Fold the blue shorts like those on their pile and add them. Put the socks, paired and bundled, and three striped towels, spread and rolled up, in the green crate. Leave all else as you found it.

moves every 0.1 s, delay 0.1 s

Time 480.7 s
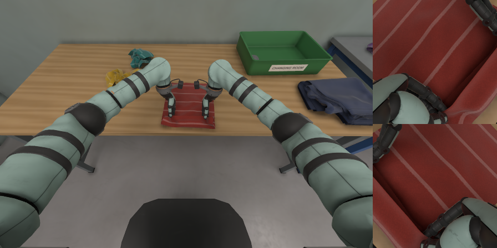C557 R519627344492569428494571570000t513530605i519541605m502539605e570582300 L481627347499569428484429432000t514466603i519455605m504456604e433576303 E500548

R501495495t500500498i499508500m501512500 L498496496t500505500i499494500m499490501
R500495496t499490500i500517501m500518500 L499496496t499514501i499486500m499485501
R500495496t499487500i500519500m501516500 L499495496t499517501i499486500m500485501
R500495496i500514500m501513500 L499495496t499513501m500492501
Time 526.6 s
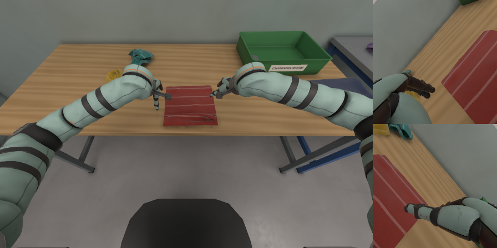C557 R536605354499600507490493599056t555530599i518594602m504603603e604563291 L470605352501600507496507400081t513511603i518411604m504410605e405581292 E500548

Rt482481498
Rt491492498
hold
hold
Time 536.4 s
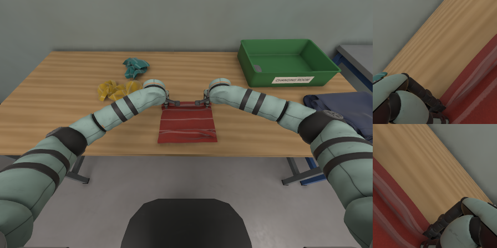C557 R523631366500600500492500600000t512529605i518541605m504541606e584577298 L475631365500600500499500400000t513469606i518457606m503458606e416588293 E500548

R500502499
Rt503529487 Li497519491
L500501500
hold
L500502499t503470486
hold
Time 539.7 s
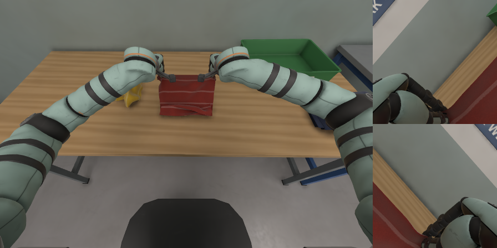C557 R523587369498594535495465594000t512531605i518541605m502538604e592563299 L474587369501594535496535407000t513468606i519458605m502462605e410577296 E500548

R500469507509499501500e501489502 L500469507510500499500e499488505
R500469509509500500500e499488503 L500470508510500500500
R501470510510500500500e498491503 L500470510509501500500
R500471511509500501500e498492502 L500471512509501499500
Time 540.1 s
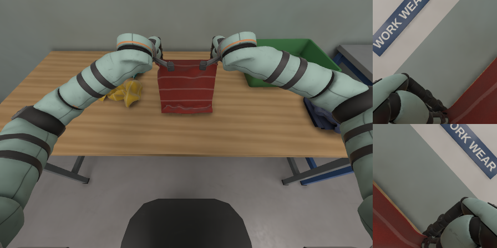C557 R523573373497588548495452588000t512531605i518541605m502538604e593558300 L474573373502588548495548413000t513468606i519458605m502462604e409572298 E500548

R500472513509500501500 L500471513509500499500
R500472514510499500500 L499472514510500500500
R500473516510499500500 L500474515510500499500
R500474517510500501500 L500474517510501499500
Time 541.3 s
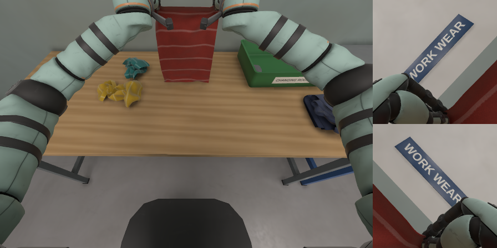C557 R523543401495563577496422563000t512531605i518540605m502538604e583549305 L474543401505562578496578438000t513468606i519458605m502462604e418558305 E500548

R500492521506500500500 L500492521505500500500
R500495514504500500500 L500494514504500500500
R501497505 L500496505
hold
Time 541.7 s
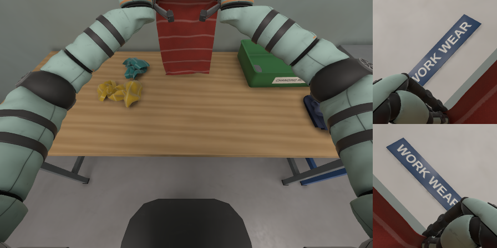C557 R523540411495557582496418557000t512531605i518540605m502538604e576548307 L474540411505557582496582443000t513468606i519459605m502462604e424555307 E500548

R500497498 L499498498501500499500
hold
hold
hold
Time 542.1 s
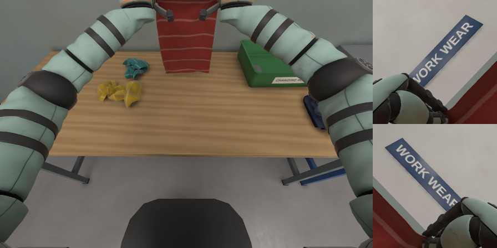C557 R523540412494556582496417556000t512531605i518540605m502538604e575548307 L474540411505556583496583444000t513468606i519459605m502462604e424555307 E500548

L500498498
hold
hold
hold
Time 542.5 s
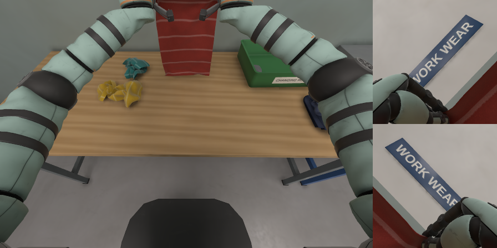C557 R523540412494556582496417556000t512531605i518540605m502538604e575548307 L474540411505556583496583444000t513468606i519459605m502462604e424555307 E500548

hold
hold
hold
hold
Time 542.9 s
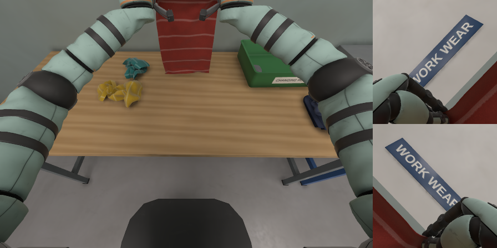C557 R523540412494556582496417556000t512531605i518540605m502538604e575548307 L474540411505556583496583444000t513468606i519459605m502462604e424555307 E500548

hold
hold
hold
hold
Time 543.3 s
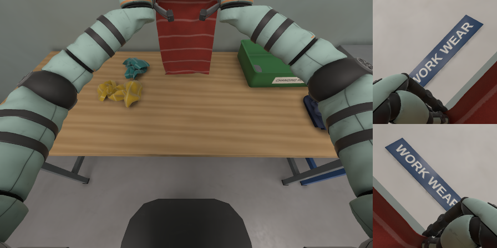C557 R523540412494556582496417556000t512531605i518540605m502538604e575548307 L474540411505556583496583444000t513468606i519459605m502462604e424555307 E500548

hold
hold
hold
hold
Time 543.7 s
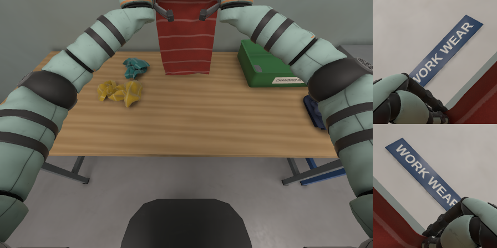C557 R523540412494556582496417556000t512531605i518540605m502538604e575548307 L474540411505556583496583444000t513468606i519459605m502462604e424555307 E500548

hold
hold
hold
hold
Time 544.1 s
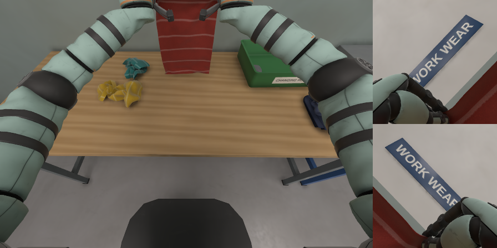C557 R523540412494556582496417556000t512531605i518540605m502538604e575548307 L474540411505556583496583444000t513468606i519459605m502462604e424555307 E500548

R500504496 L500504496
R500510493499499500500 L500510493499500500500
R499516489 L499515490498500500500
R499519487498499500500 L499519488498500501500e492511497
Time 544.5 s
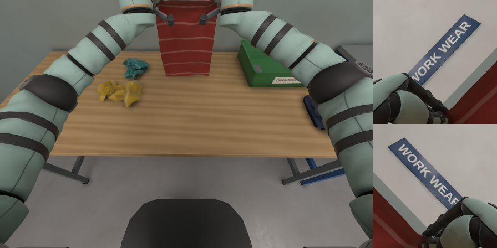C557 R523543410494557582496418557000t512531605i518540605m502538604e577550307 L474543410506557582497582443000t513468606i519459605m502462604e423557306 E500548

R500520485496500500500e509509497 L499520486497500501500
R500519483495500500500e509507496 L500519484495500500500
R500518482495500499500e509508496 L500518482494500500500
R500517481495500499500e508508496 L499517481494500501500
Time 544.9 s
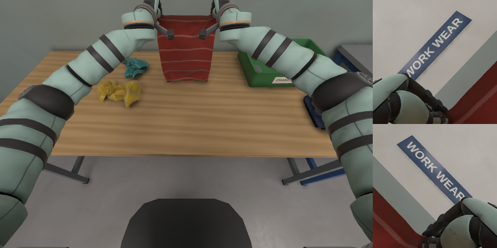C557 R523553403494562579496421561000t512531605i518540605m502538604e581555305 L474552403505562579496579439000t513468606i519459605m502462604e419562304 E500548

R500516481494500500500e508507496 L500516481494500501500
R500515480494500500500 L500514480494500500500
R500515479494500499500 L500515479494500500500
R500514479494500499500 L500514480495500500500
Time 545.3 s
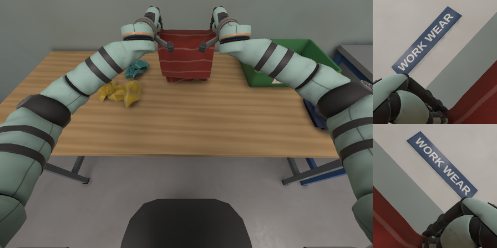C557 R523561395494568573495427568000t512531605i518540605m502538604e586558303 L474560395505568573496573432000t513468606i519458605m502462604e415567302 E500548

R500514480494500500500 L500514479495500500500
R500514480494500500500 L500514479494500501500
R500514479494500499500 L500514479494500501500
R500515479495500499500e507504496 L500514479494500500500e494507495
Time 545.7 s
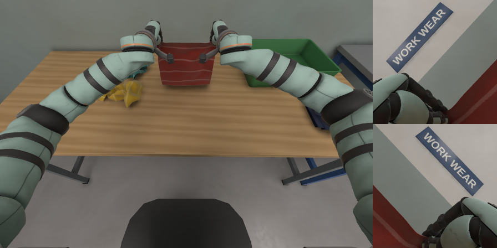C557 R523568386495574567495433574000t512531605i518541605m502538604e589562300 L474568386504574567495567426000t513468606i519458605m502462604e412572299 E500548

R500515480494500500500 L500515480494500500500e494506495
R500515480493500500500 L500515480494500501500
R500514480493500499500 L500515480493500501500
R500515480493500499500 L500516481492500500500
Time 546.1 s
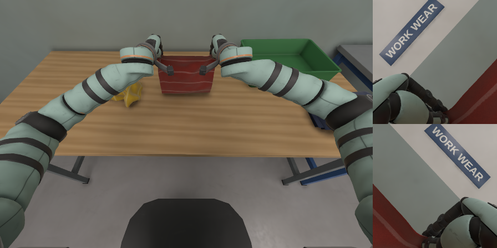C557 R523575377495580560494440580000t512531605i518541605m502538604e593564298 L474575377504580560495560420000t513468606i519458605m502462604e409576296 E500548

R500516481492500500500 L500516481492499500500
R500516481492500500500 L500515481492499501500
R500516481492500499500 L500516481492500501500
R500516481492500499500 L500516481492500501500
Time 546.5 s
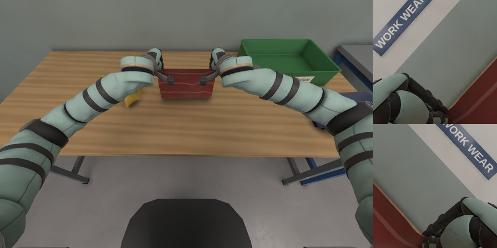C557 R523583369496586550494449586000t512531605i519541605m502539604e594567296 L474583369503586550495550414000t513468606i519458605m502462604e408580294 E500548

R500516481492501499500 L500516481492500501500e498505496
R500516481492501499500 L500515481492500500500
R500516481492500499500e502502498 L500516481492499500500
R500516481492500499500 L500516481492499501500
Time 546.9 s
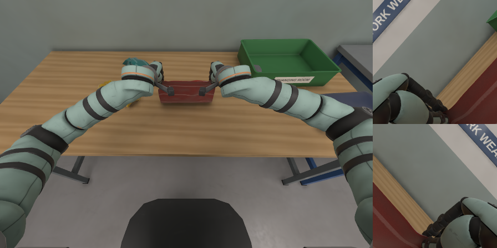C557 R523591361497592540494460591000t512532605i519541605m502539604e595570295 L474591360502592540495540408000t513468606i519458605m502462604e407583292 E500548

R500515481492500500500 L500516480492500501500
R500515481491501500500 L500515480491500500500
R500515480491501499500 L500515480491499500500
R500515480492500499500 L500515480492499501500
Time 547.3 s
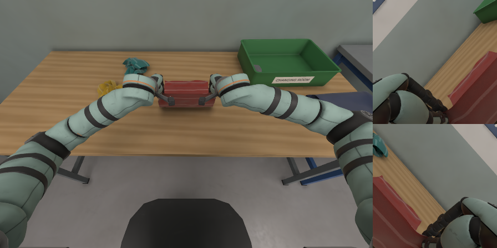C557 R523599352498596528495472596000t512532605i519541605m502539604e596572294 L474599352502596528495528404000t513468606i519458606m502462604e407587289 E500548

R500514480491500499500 L500514480491500501500
R500514480490501499500 L500514480490500501500
R500514479490501500500 L500514480490499501500e501504497
R500513479490500500500 L500513479490499500500
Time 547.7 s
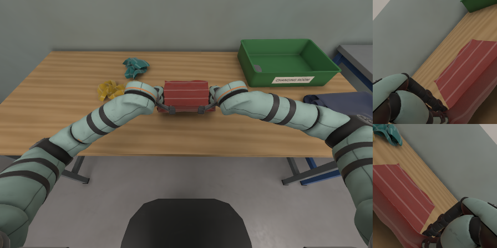C557 R523605344499599516495484599000t512532605i519541605m502539604e596574293 L474605344500599516495516401000t513467605i519458606m502461605e408591286 E500548

R500513479489500499500 L500513479489499500500
R500514479489501499500 L500513480489499501500
R500513480488501499500 L500514480488499501500
R500512481487501499500 L500513481487499500500
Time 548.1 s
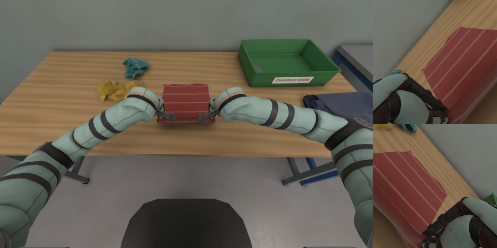C557 R523613334500600498496502600000t512532605i519541605m502539604e597576292 L474613334500600498497498400000t513467605i519457606m502461605e408594285 E500548

R500509485489501500500 L500509485488499500500
R500506490491501500500 L500505490491499500500
R500502495 L500502494
R500499498
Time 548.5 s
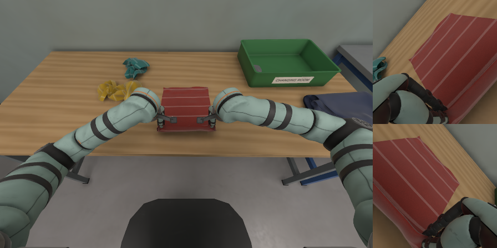C557 R523617328500599483497517599000t512532605i519541605m502539604e596576292 L474617328500599483498483401000t513467605i519457606m502461605e409595284 E500548

hold
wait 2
R500499499
R500500500 L500499500
hold
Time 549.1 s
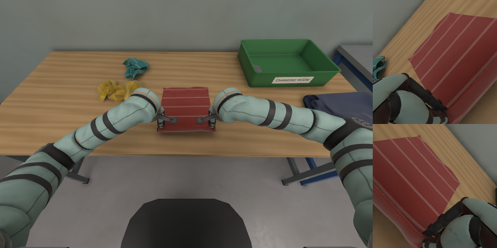C557 R523617328500599483497517599000t512532605i519541605m502539604e596576292 L474617327500599483498483401000t513467605i519457606m502461605e409595284 E500548

hold
L500498499
hold
R500498499499500500500 L500498499499500501500
R500498501497501500500 L500499501497500501500
R500499503494501500500 L500499503494499500500
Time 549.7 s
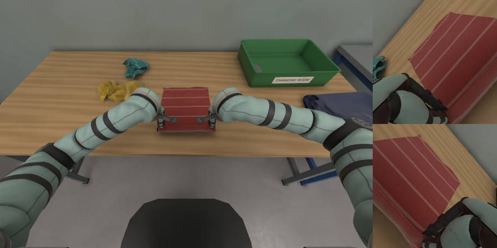C557 R523618328500598482497518598000t512532605i519541605m502539604e596576292 L474617328499598482499482402000t513467605i519457606m502461605e409595285 E500548

R500499504491500499500 L500499505490499500500
R500499505489501499500 L500499506488499500500
R500499506487501500500 L500500506488499500500
R499499507487501500500 L500500507488499500500
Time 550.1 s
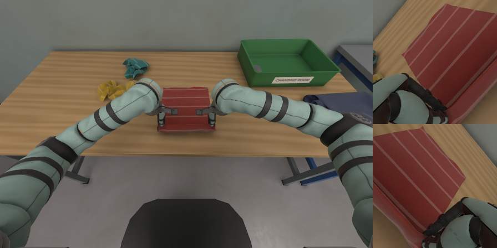C557 R524618330501595470499530595000t512532605i519542605m502539604e594574294 L474618330499595469500469405000t513467605i519457606m502461605e411591288 E500548

R500501507488501500500 L499501507488499500500
R500502507488500500500 L499502507488500500500
R500503506489500500500 L500503506489500500500
R500504506490500500500 L500505506490500500500
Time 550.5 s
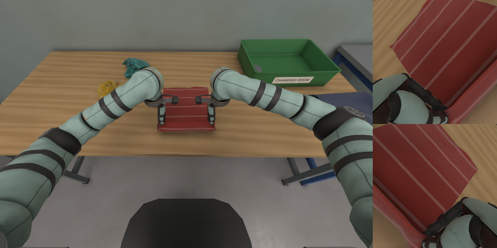C557 R523619332500587451500549587000t512533605i519542605m502539604e589572297 L474619332500587452501452413000t513466605i519457606m502461605e414587293 E500548

R500505505491500500500 L500505506491500500500
R500506505492500500500 L500505505492500500500
R500506505492500500500 L500506504492500500500e513502503
R500506505493500500500 L500506504493500500500
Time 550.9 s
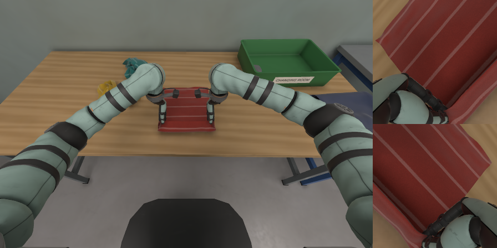C557 R523621335500579439500561579000t512533605i519542605m502539604e585572299 L474621335500579439501439421000t513466605i519457606m502461605e418585295 E500548

R500506503495500500500 L500506504495500500500
R500506503496500500500 L499506503496500500500
R500507502496500500500 L500506502496500500500
R500506502496500500500 L500506501496500500500
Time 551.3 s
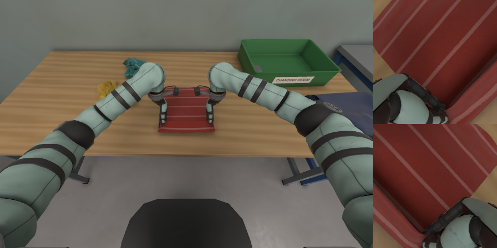C557 R523625337500573432500568573000t512533605i519542605m502539604e580573301 L474625337500573432501432427000t514466605i519457606m502461605e422586296 E500548

R500505501497500500500 L500505501497500500500
R500503500 L500503500
hold
R500499499500500500500 L499499499500500500500
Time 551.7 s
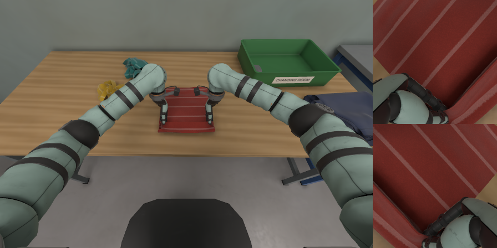C557 R523627338500570428500572570000t512533605i519542605m502539604e578574301 L474627338500570428500428430000t514466605i519457606m502461605e425586297 E500548

hold
R500498499
hold
hold
R500497497t503523490i497484492m502497498 L500497497t502476489i497517492m502505497
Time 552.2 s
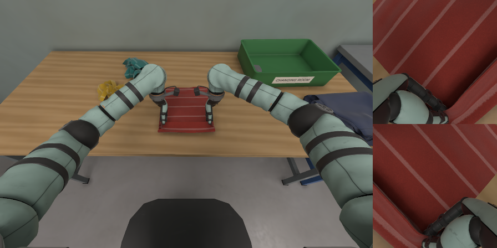C557 R523627338500569428500572569000t512533605i519542605m502539604e578574301 L474627338500569428500428431000t514466605i519457606m502461605e425586297 E500548

R500495496t502508496i499497498m501505500 L500496496t500492496i498504498m501496500
R500495496t501491499i500513500m500515501 L500495495t499510499i499489500m500484501
R500495496t500485500i500517500m500516501 L500495495t499516499i499487499m500483500
R500495495t500482501i499519499m501519501 L500496496t499519500i500483498m501483500
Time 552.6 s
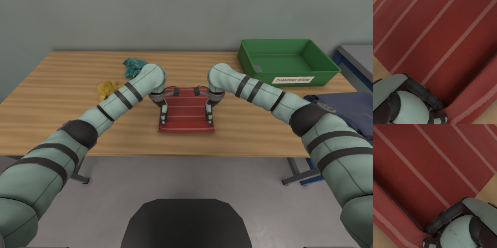C557 R523626337500570428500572570004t513531604i519547605m503548605e578574301 L474626336500570428500428430003t513468604i518452606m503453605e424586297 E500548

R500495495t500489500i499511499m501511500 L500496496t500512500i500489499m501489500
R500495496t500496500i499504500m500505500 L500495496t500504500i500495500m501495500
R500495496 L500495496m500498500
R500495495i500499500 L500495495
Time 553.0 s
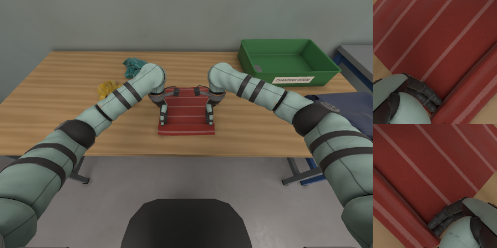C557 R523625335500570428500572570032t513518604i518562605m503561605e580573301 L474625335500570428501428430031t513483604i518439605m504439605e423585297 E500548

R501496496i500499500 L500495495
R501497497
R500498498
hold
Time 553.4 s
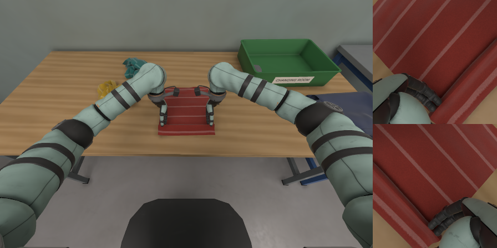C557 R524624334500569428500572569031t513518604i518561605m503561605e581572301 L474624334500569428500428431030t513482604i518439605m504439605e422585297 E500548

hold
R499499499503500500500 L500499499503500500500
R499499499507500500500 L500499499507499500500
R499500500510500500500 L500499499510499500500
R499500500513500500500 L500499500513500500500
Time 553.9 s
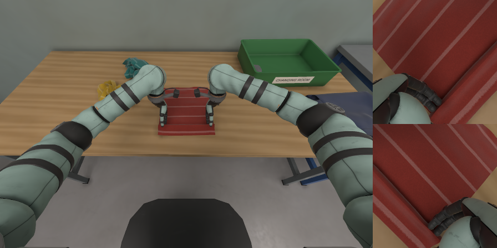C557 R523624334500574433500567574031t513518604i518561605m503561605e582573300 L474625334500574433501433426030t513482604i518439605m504439605e421586296 E500548

R499500499514500500500 L500500499514500500500e496515489
R499501499514500500500 L501501498514500500500
R500502499514500500500 L501501498514500500500
R500502498514500500500 L500501498514500500500
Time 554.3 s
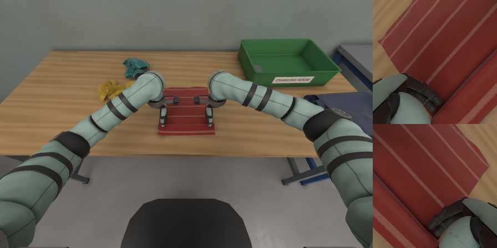C557 R523626335501587450500550587031t513518604i518561605m503561605e586575298 L474626335500587450501450413030t513482604i518439605m504439605e418591291 E500548

R499501497514500500500 L500501498514500500500
R500501497514499500500e507512491 L500501497514500500500
R500501497514499500500 L500502497514500500500
R500501497513500500500 L500501497513500500500
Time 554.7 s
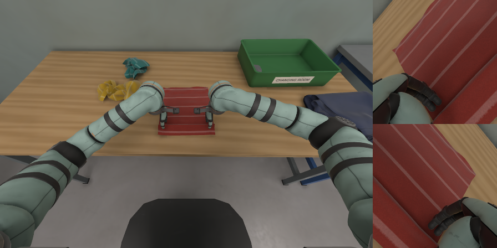C557 R523627335501595470499530595031t513518604i518561605m503561605e590579294 L474627335500595470501470405030t513482604i518439605m504439605e415596286 E500548

R500501498510500500500 L500500497510500500500
R500500498508500500500 L500500498507500500500
R500500500506500500500 L500500500505500500500
R500499502504500500500 L500500502504500500500
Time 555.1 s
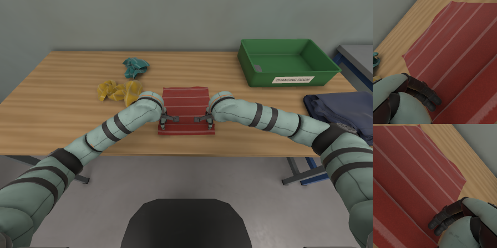C557 R523628335501599485499515599031t513518604i518561605m503561605e593582291 L474628335500599484501484401030t513482604i518439605m504439605e412599282 E500548

R500499504503500500500 L500499504504500500500
R500499506503500500500 L500499506504500500500
R500499506502500500500 L500499507
R500499506502500500500 L500498506
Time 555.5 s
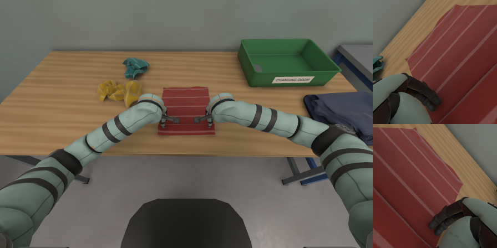C557 R523628338501599489499511599031t513518604i518561605m503561605e593583291 L474628338500599489501489401030t513482604i518439605m504439605e412599281 E500548

R500499506 L500498506501500500500
R499498506 L500499506
R499498507 L500499506501500500500
R500498507501500500500 L500498507
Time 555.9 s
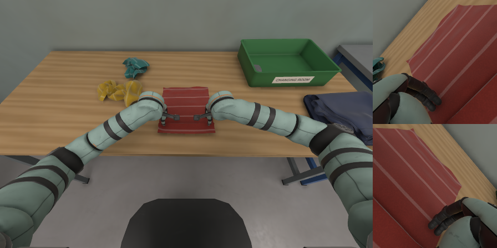C557 R523628341501600490499510600031t513518604i518561605m503561605e592582291 L474628341500600490501490400030t513482604i518439605m504439605e413599283 E500548

R500498506 L500498507501500500500
R500498506501500500500 L500498506
R500498507 L500498506501500500500
R500499507501500500500 L499498507
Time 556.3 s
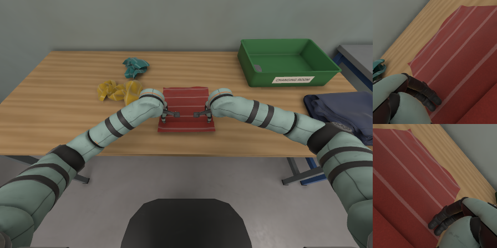C557 R523628345501600491499509600031t513518604i518561605m503561605e591582292 L474628344500600491501491400030t513482604i518439605m504439605e413598284 E500548

R501499506 L499499506501500500500
R500498506501500500500 L500499506
R500498505 L500498505501500500500
R500498503 L500498503
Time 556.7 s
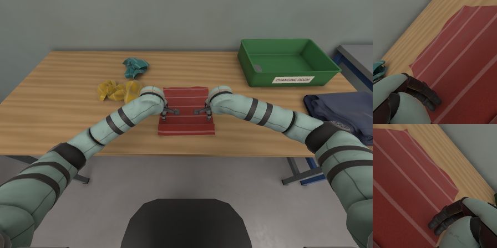C557 R523628348501600492499508600031t513518604i518561605m503561605e590582293 L474628348500600492501492400030t513482604i518439605m504439605e414597285 E500548

hold
hold
hold
R499494498502500501500 L500493499501500500500
R499489498503500501500 L500488498503499500500
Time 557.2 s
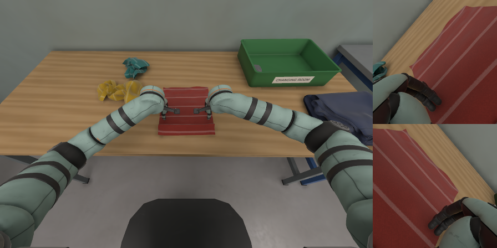C557 R523628349501600492499508600031t513518604i518561605m503561605e589582293 L474628348500600493501493400030t513482604i518439605m504439605e414597285 E500548

R499484497504500500500 L501483497504499500500
R498480495505500500500 L502480495505500500500
R497480491508500500500 L503480491508500500500
R497482487510500500500 L503482488509500500500
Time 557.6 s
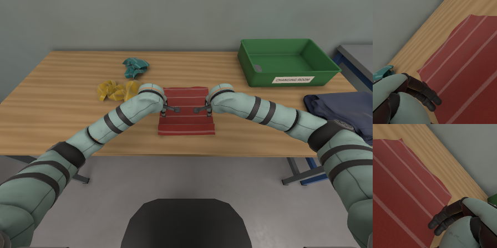C557 R522622348500600499499501600031t513518604i518561605m503561605e591580293 L475622348500600498502498400030t513482604i518439605m504439605e414596286 E500548

R497485484509500500500 L503485484509500500500
R497489481508500500500 L503488481509500500500
R497492479507500500500 L503491480507500500500
R498493479507500500500 L503493479506500501500
